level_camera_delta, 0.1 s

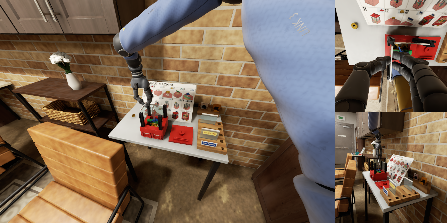R -150 393 611, 9 100 -2, 97 -10 -24, 0, tips 0 -11 176, 15 10 178, -15 11 177. Base. Head 4 37. Camera 585, 0 60 80, 100 1 0

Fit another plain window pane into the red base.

R500518500500500500501t500505498i500495498m500495498 B500500500
